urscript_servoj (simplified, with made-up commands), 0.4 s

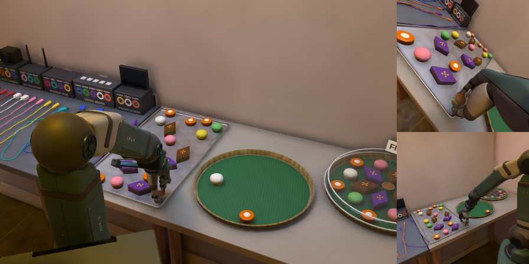R joints 30 -7 138 19 0, 395 -173 26, -10 6 -99, 86 -49 -12, 16, tips 15 26 124, 15 70 125, 6 44 72. Torso joints 477. Base. Camera -579 -85 849, 82 -17 -54, -22 -97 -3
servoj([0.5168, -0.1190, 2.4082, 0.3261, 0.0039])
rq_move(213)
set_thumb([0.015, 0.026, 0.124])
set_index([0.015, 0.070, 0.125])
set_middle([0.006, 0.044, 0.072])
set_torso([0.477])
set_base([0.000, 0.000, 0.0000])

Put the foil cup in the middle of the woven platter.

servoj([0.5193, -0.1675, 2.3679, 0.4150, 0.0017])
rq_move(253)
set_thumb([0.015, 0.029, 0.123])
set_index([0.015, 0.067, 0.125])
set_middle([0.006, 0.043, 0.070])
set_base([0.000, 0.000, 0.0002])
